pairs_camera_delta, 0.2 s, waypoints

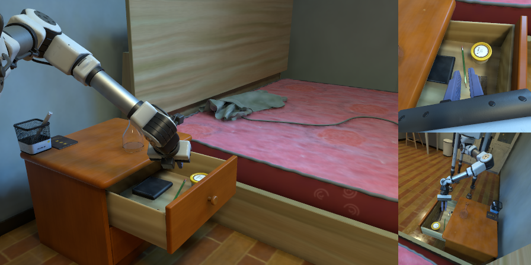R -69 93 1024, 11 44 89, 99 4 -15, 16. Camera 791, 0 -94 -35

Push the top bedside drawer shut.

position x=+30 y=-13 z=-24 rotation rx=-1.3 ry=-11.5 rz=-4.7
